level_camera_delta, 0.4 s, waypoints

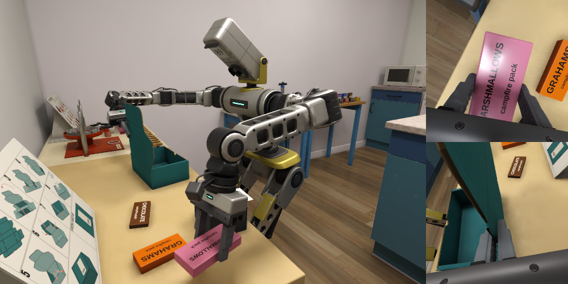R -345 261 982, 49 61 -62, -80 2 -60, 5. L -10 347 418, -16 97 -16, -68 0 73, 61. Base. Camera 432, 0 29 96, 100 2 0

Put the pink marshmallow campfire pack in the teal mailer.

R500502500500500500495 L478469598500503500499 B500500500
